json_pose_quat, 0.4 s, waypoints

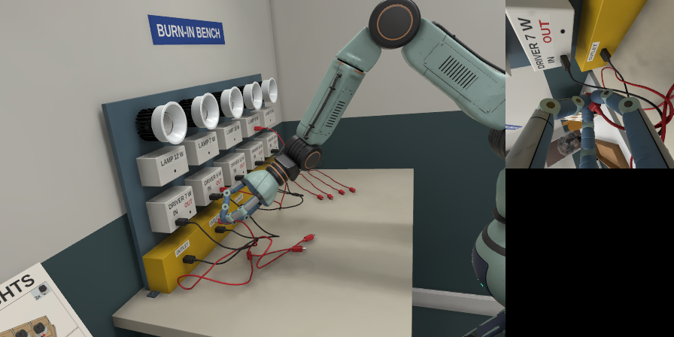R 603 209 954, 64 60 -47, -68 17 -71, 5, tips 0 -7 144, 12 4 146, -12 4 146. Base. Camera 180 926 1298, 41 -87 -27, -91 -39 -13
{"arm": {"position": [0.603, 0.209, 0.954], "rotation": [0.511, -0.642, 0.570, -0.048], "gripper": 0.005, "thumb": [0.000, -0.007, 0.144], "index": [0.012, 0.004, 0.146], "middle": [-0.012, 0.004, 0.146]}, "base": [0.000, 0.000, 0.000]}

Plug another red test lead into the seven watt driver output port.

{"arm": {"position": [0.652, 0.185, 0.961], "rotation": [0.503, -0.505, 0.698, -0.065], "gripper": 0.007, "thumb": [0.000, 0.006, 0.136], "index": [-0.012, -0.007, 0.130], "middle": [0.013, -0.007, 0.130]}}
